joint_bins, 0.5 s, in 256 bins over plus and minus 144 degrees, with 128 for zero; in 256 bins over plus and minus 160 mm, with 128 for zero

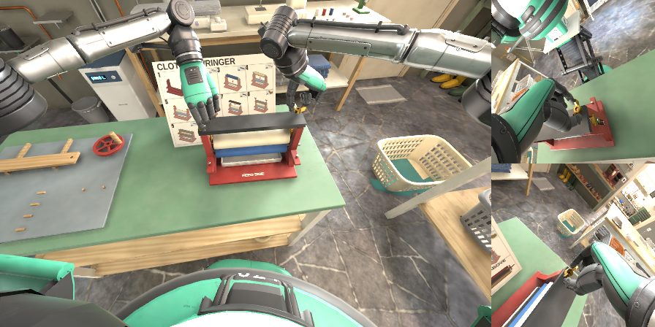R joints 101 19 -98 82 67 -106 124, 557 -97 222, -1 1 -100, 44 -90 -1, 13, tips 16 27 124, 15 66 125, 6 44 75, -10 41 66, -22 39 59. L joints 94 38 -88 76 123 -106 -112, 461 168 224, 0 -1 -100, 90 43 0, 13, tips 15 -27 124, 15 -66 125, 6 -43 74, -10 -40 66, -21 -39 60. Torso joints 282. Base. Head 6 50. Camera 114 8 546, 57 7 -82, 11 -99 -1

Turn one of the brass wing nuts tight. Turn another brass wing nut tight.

135 140 124 144 124 148 101 0 128 142 124 130 115 124 128 128 126 128 128 126 129 128 126 129 141 130 140 131 148 159 33 128 128 128 128 128 128 128 128 128 128 128 128 128 128 128 127 128 128 128 128 128
